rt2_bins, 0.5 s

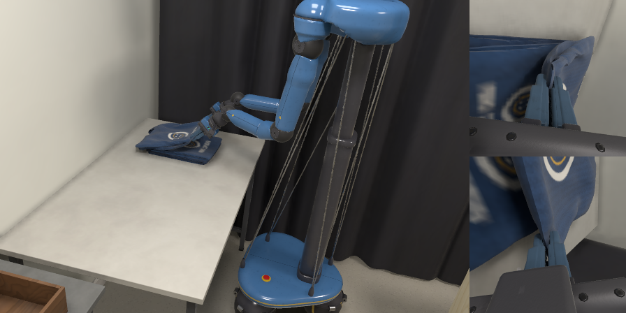R 588 -164 126, 72 7 -69, 69 7 72, 7. L 565 56 127, 72 7 -69, 69 6 72, 7. Base. Camera -85 1723 945, 22 -86 -45, -95 -30 10

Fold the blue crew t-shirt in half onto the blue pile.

0 116 127 117 129 129 128 242 117 127 117 128 128 128 239 128 128 128
